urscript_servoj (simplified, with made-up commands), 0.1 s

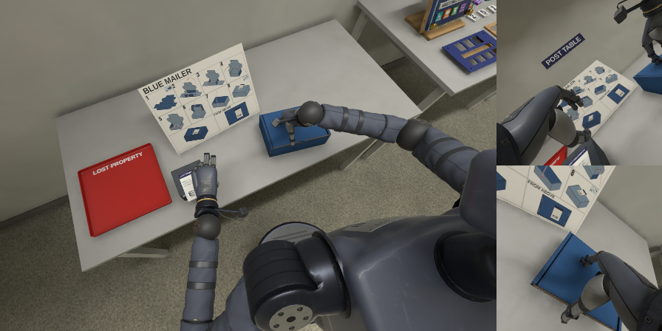R joints 54 14 -73 90 31 -85 66, 532 16 109, -18 -1 -98, 98 4 -18, 96, tips 15 -12 123, 24 105 124, 6 105 125, -10 40 66, -21 40 59. L joints -40 37 12 130 -8 -13 42, 423 325 172, 67 -3 -74, -74 11 -67, 48, tips 15 -16 124, 24 -78 125, 6 -79 125, -10 -40 66, -22 -39 59. Torso joints 764. Base. Camera 116 264 880, 37 -8 -92, -22 -98 -1
right: servoj([0.9449, 0.2384, -1.2712, 1.5637, 0.5340, -1.4854, 1.1575])
right: rq_move(0)
right: set_thumb([0.015, -0.012, 0.123])
right: set_index([0.024, 0.105, 0.124])
right: set_middle([0.006, 0.105, 0.125])
right: set_ring([-0.010, 0.040, 0.066])
right: set_little([-0.021, 0.040, 0.059])
left: servoj([-0.7028, 0.6433, 0.2054, 2.2633, -0.1415, -0.2353, 0.7279])
left: rq_move(128)
left: set_thumb([0.015, -0.016, 0.124])
left: set_index([0.024, -0.078, 0.125])
left: set_middle([0.006, -0.079, 0.125])
left: set_ring([-0.010, -0.040, 0.066])
left: set_little([-0.022, -0.039, 0.059])
set_torso([0.764])
set_base([0.000, 0.000, 0.0000])

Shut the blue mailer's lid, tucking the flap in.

right: servoj([0.9405, 0.2348, -1.2701, 1.5414, 0.5531, -1.4795, 1.1455])
right: rq_move(1)
right: set_index([0.024, 0.106, 0.124])
right: set_middle([0.006, 0.103, 0.127])
right: set_ring([-0.010, 0.040, 0.065])
right: set_little([-0.022, 0.040, 0.059])
left: servoj([-0.8245, 0.2903, 0.3499, 2.2626, -0.2629, 0.0155, 0.6701])
left: rq_move(127)
left: set_little([-0.021, -0.039, 0.059])
